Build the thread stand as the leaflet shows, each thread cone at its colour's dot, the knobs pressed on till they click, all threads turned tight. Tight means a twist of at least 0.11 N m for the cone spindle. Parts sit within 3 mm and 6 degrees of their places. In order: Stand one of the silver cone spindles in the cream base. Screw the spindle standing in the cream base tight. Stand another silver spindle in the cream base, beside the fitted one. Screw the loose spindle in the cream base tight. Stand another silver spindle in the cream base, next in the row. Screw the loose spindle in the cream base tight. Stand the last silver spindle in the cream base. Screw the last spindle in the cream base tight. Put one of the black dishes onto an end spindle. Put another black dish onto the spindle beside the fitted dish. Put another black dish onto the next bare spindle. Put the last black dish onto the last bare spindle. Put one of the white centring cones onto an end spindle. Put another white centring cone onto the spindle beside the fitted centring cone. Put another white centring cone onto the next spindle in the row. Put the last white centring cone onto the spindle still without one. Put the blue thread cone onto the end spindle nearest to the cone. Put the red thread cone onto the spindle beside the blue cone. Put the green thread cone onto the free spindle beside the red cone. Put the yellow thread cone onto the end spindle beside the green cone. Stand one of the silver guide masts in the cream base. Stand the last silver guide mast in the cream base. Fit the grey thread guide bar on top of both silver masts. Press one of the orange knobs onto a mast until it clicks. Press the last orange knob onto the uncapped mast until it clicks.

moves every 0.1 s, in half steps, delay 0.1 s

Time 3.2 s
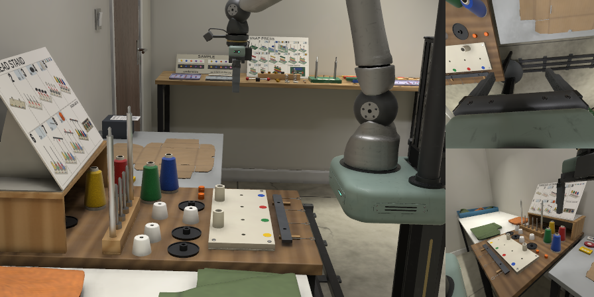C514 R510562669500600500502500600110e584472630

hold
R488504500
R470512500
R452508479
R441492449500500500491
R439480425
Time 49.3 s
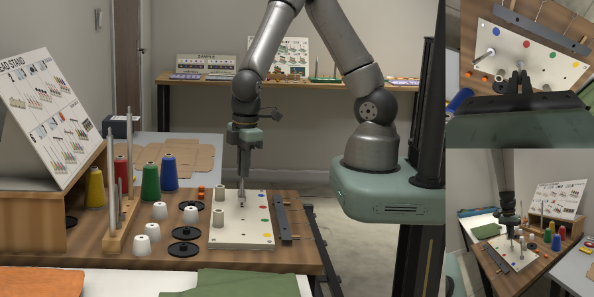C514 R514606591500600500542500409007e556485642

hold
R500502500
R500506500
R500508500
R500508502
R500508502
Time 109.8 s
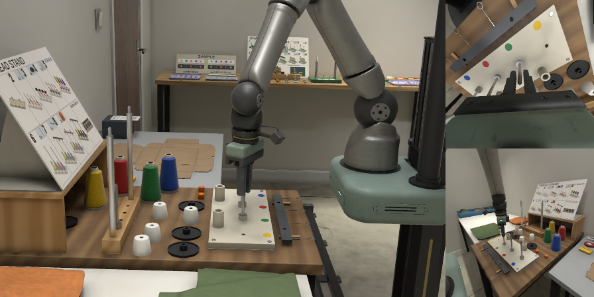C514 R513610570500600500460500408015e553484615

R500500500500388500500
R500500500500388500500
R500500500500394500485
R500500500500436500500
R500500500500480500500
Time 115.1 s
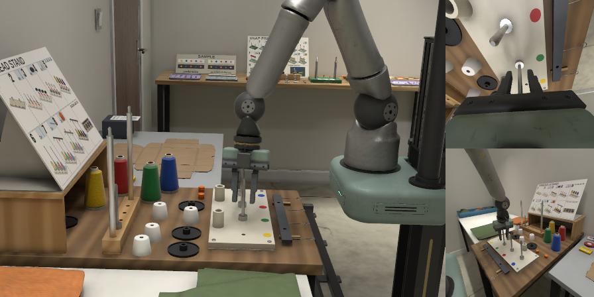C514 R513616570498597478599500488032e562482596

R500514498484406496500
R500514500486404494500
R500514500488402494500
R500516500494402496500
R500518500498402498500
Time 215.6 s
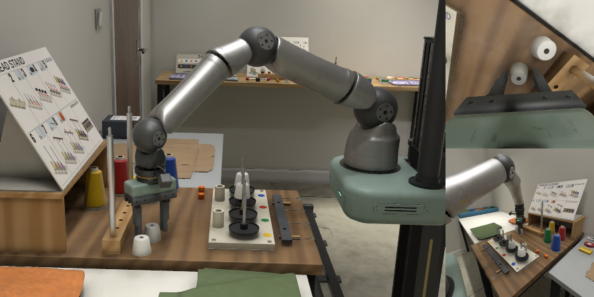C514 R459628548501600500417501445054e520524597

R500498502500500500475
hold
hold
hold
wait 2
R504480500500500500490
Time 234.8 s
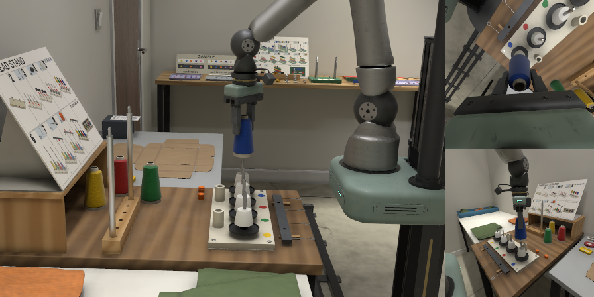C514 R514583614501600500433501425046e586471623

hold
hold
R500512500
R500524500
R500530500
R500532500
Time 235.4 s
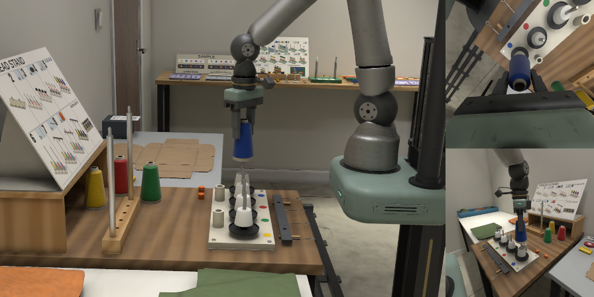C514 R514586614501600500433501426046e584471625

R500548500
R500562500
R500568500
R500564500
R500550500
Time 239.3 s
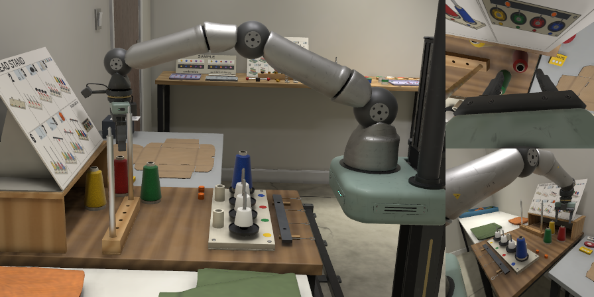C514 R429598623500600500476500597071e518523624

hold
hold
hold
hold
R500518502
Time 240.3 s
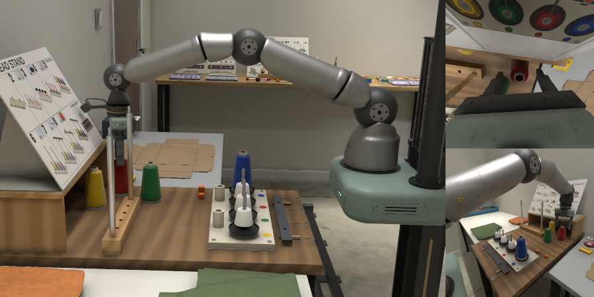C514 R428609623500600499477501597071e516526624

R500518500
R500504500
R500500500
R500500500500500500467
hold
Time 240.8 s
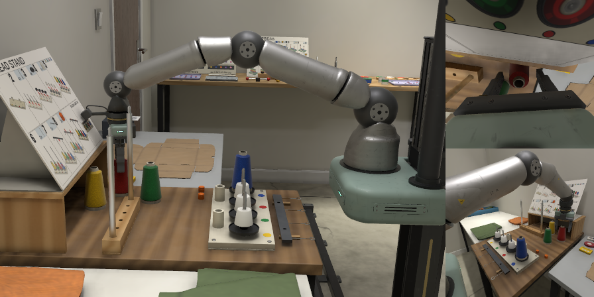C514 R428613623500600499477501597070e515528624

hold
hold
hold
R500500498500500500494
hold
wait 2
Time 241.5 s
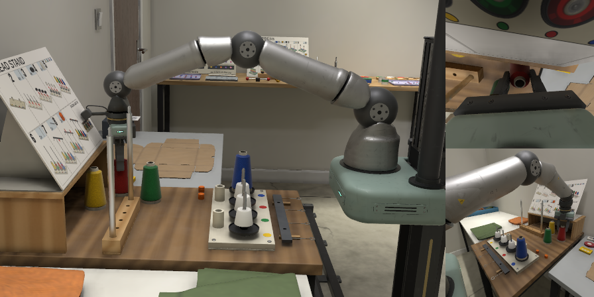C514 R428613623500600499477501597042e515528624

R500476500
R504450500
R512424496
R522408492
R538404487500498500500
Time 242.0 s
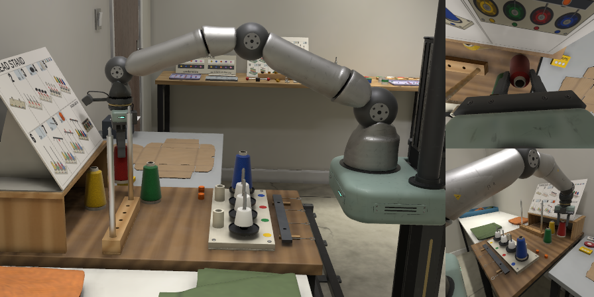C514 R430600623500600499477501597042e518523624

R552412481
R564424475500498498500
R576434471
R584446469500498500500
R590458467
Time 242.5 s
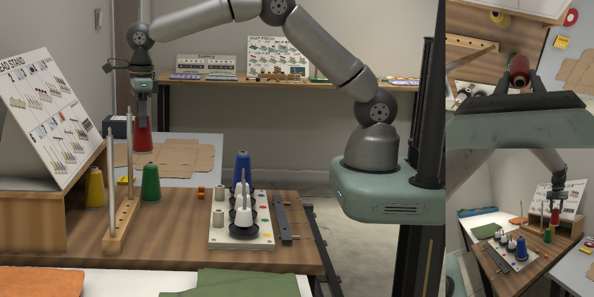C514 R447578616499600499475501597042e533500622

R595468465500498498500
R595476463500498498500
R597484461500498498500
R599490463
R599494463500498500500
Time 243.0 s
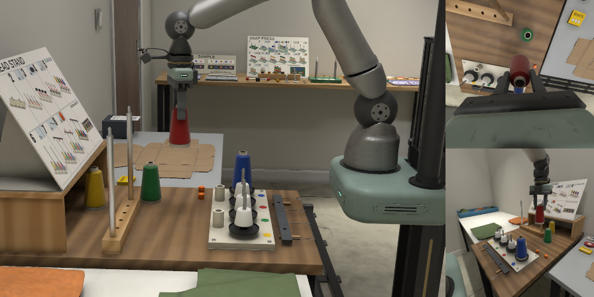C514 R474572606500600499473501596042e556482619

R599500463
R599506463500498498500
R597510463
R595516463500498500500
R588522467
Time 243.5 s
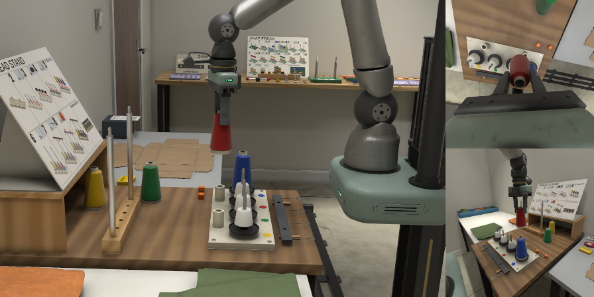C514 R501573596499600500472500596042e578473616

R562528477
R532530486
R512518494
hold
hold
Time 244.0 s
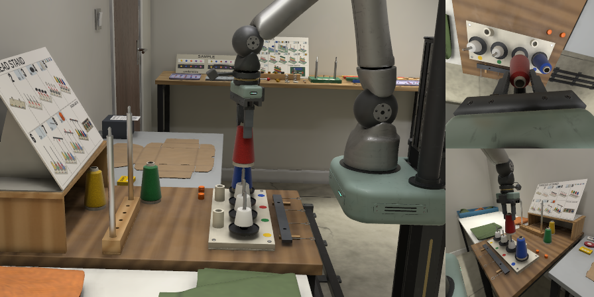C514 R514579591499600499471500596042e586471615

hold
R500500500
hold
R500502500
R500512500
R500522500
R500528500
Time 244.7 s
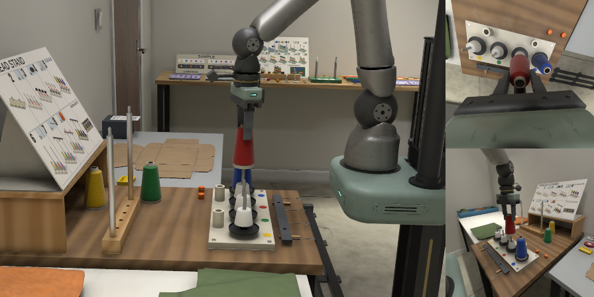C514 R513581591499600499471500596042e585471615

R500534500
R500548500
R500562500
R500568500
R500564500
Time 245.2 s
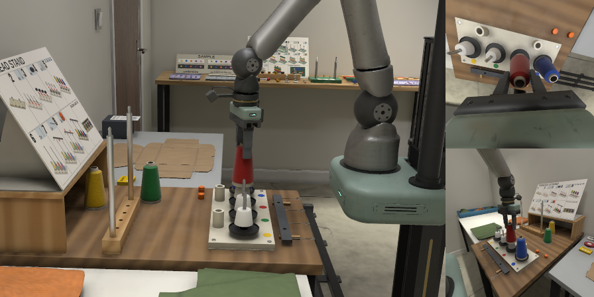C514 R513594591500600500471500596042e577473614

R500550500
R500532500
R502514500
hold
hold
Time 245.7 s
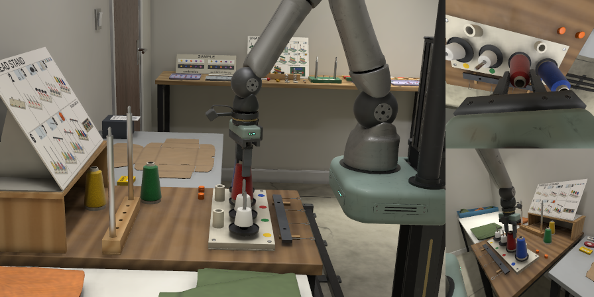C514 R514604591499600499471500596042e568476613

hold
R500500500500500500520
hold
hold
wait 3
R500478500
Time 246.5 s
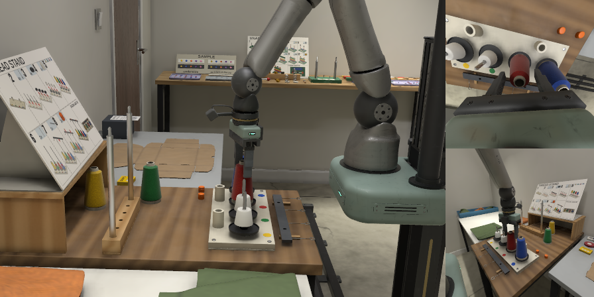C514 R514604591499600499471500596062e568476613

R494456502
R472446508
R444448517500498500503
R424464525
R412480527500500498506
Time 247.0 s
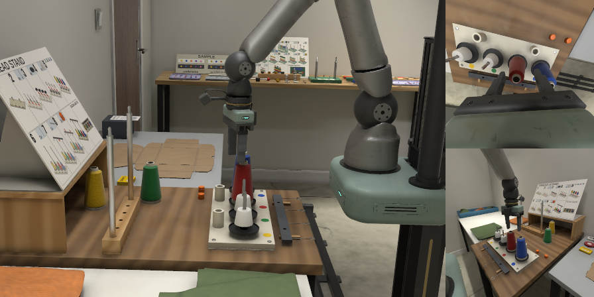C514 R507593593499600499471500596062e572475615

R406494527
R406500529
R406504531500498502500
R406508529500498502504
R408512527
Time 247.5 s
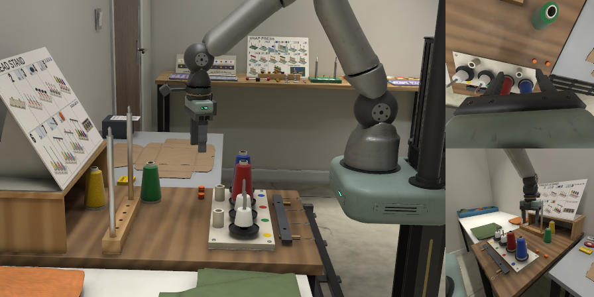C514 R482591601500600499470501595068e555482617

R408516529
R410520529
R416522525500498500500
R438524517
R462524511
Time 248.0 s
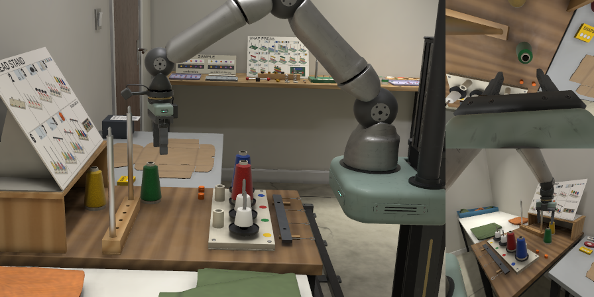C514 R456596609501600499469501595072e536497619

R484512506
R496504502
hold
hold
hold
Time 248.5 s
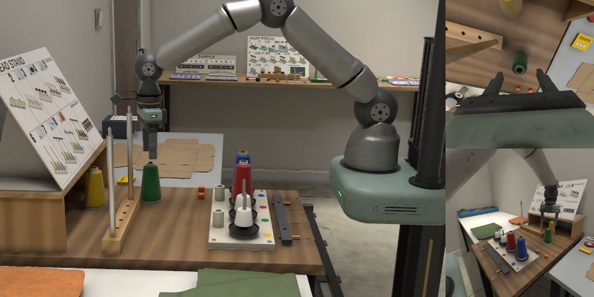C514 R451599610500600499469501595072e532501620

R500514500
R500532500
R500542500
R502544500
R500544500
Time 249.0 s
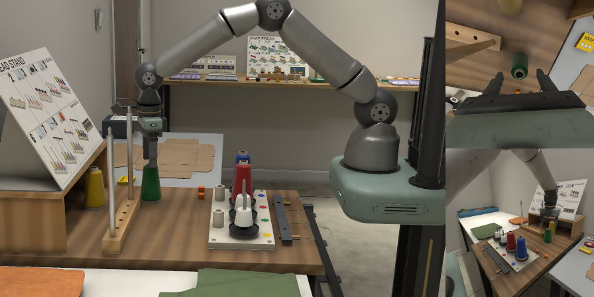C514 R451606610500600499469501595072e530503620

R500544500
R500538500
R500530500
R500516500
hold
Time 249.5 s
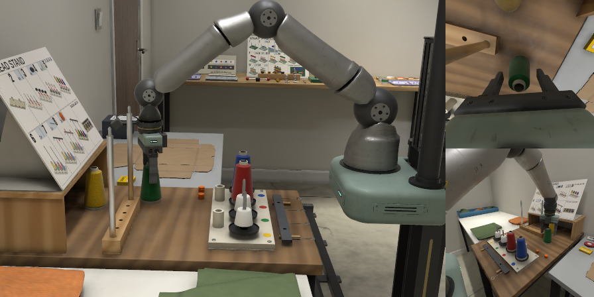C514 R451616610500600499469501595072e527508620

hold
R500500500500500500468
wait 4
R500500500500500500493
R500500500500500500504
hold
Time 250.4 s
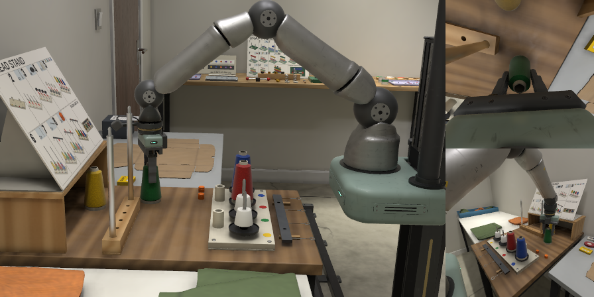C514 R451616610500600499469501595045e526508620

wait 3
R504480496
R514458490
R534444479
R553440465500498500500
R565440455
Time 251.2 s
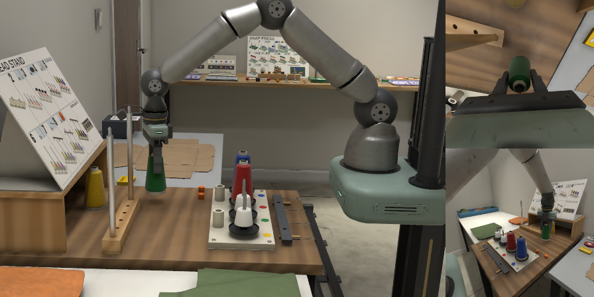C514 R457607607500600499469501595045e531502619

R571446453
R575454453500498498500
R575458451
R575460449500498500500
R577460449
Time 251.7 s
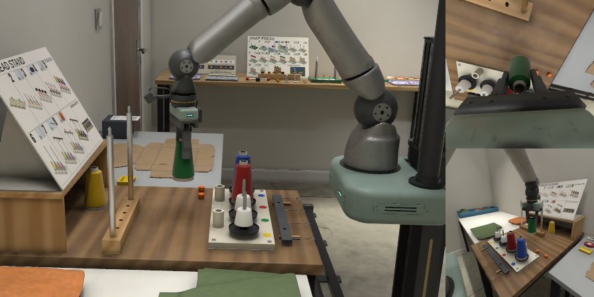C514 R477593594500600499467501594045e549487614

R577462449500498498500
R577466449500498498500
R577468447500498498500
R579470447500498500500
R579476449500498500500
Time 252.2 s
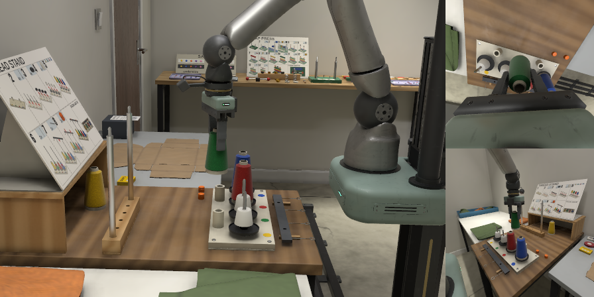C514 R499583579500600500465500594045e567477611

R575482451
R553498465
R528514480
R510512492
hold
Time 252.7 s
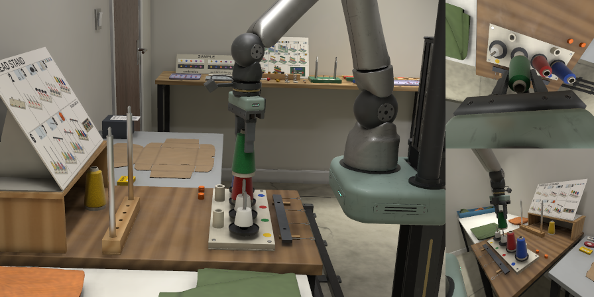C514 R513583570500600500465500594045e577473609

R500500500500498500500
hold
hold
hold
R500512500
R500524500
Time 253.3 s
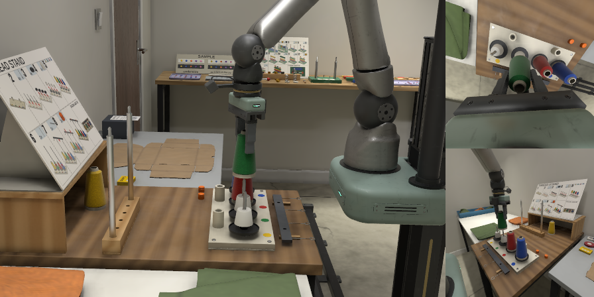C514 R513583569500600500464500593045e577474609

R500530500
R500532500
R500546500
R500564500
R500568500
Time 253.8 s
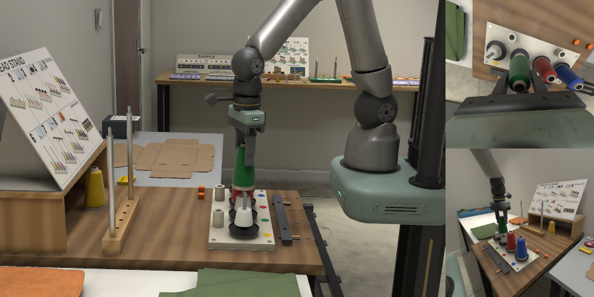C514 R513592569500600500464500593045e572475607

R498564500
R500550500
R500532500
R500514500
hold
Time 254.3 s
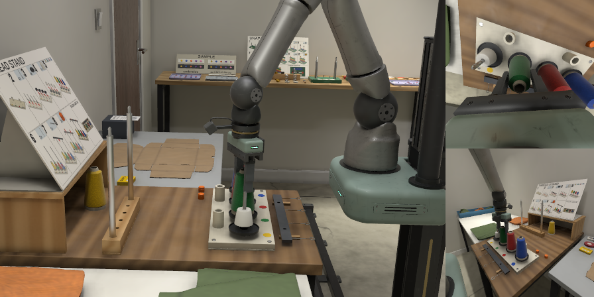C514 R513607569500600500464500593045e562480604

hold
R500498500500500500516
hold
hold
hold
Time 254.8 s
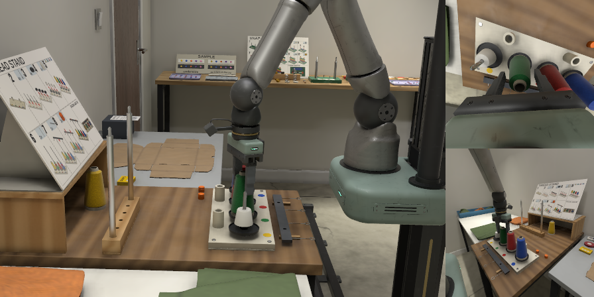C514 R513608569500600500464500593061e561480603

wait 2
R500478500
R498452502
R488430512496500508500
R474422526494500518500
R453432545490498528500
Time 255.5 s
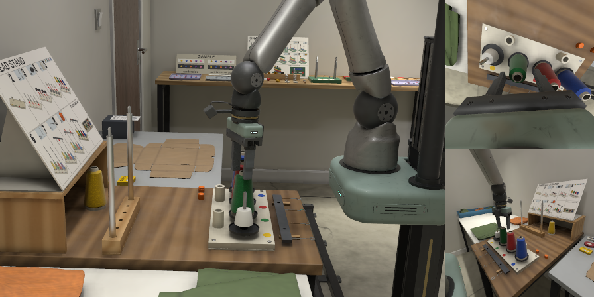C514 R511596571495600498464501593061e568477607

R431450559485496534500
R419466565483496538500
R419472563483496540506
R427482555485496536500
R435488545488496530500
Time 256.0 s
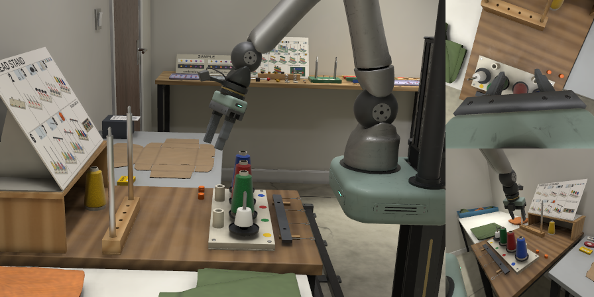C514 R491584587463591483460501592067e580472616

R439492539490498526500
R439496537492498524500
R439500535492496522500
R439500535490496520503
R427502537490496520500
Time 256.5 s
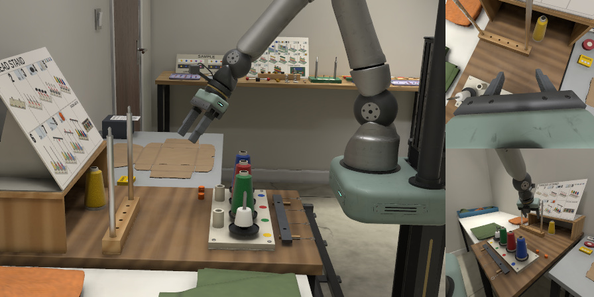C514 R474583598444579474458500591067e573475629

R411510539490496522500
R403520535490496520500
R404530527492494516500
R404540513496494512500
R406550503498496506500
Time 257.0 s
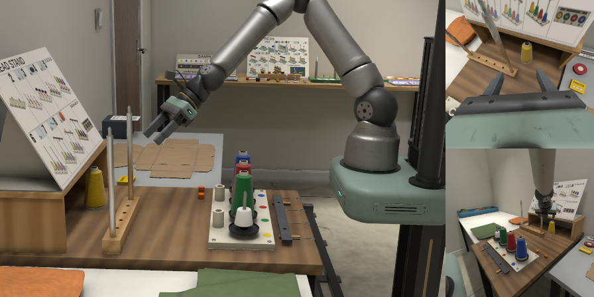C514 R449588607433566465454501589070e555492658

R414556489498496502500
R422560479
R440552479502498500500
R458538479502498500500
R478520486
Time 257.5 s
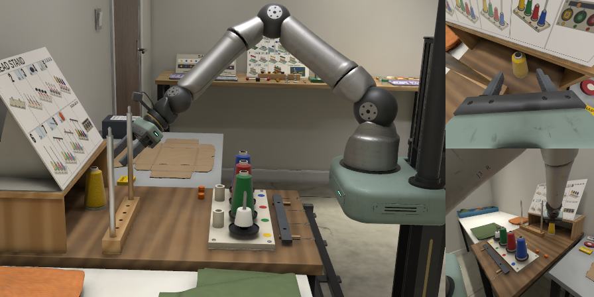C514 R429602604433564462451501587070e535510658

R494508494
hold
hold
hold
R488510494
R476522486
